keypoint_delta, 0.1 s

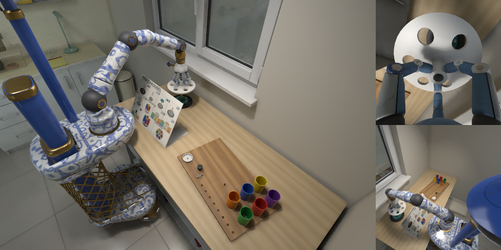R -45 736 1165, 0 100 0, 81 0 58, 26, tips 0 -21 132, 18 10 132, -19 10 132. Base. Camera 1675, 0 70 71, 100 0 0

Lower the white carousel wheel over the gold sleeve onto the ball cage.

R496509529513500511489500493t500510494i484490488m517492489 B500500500
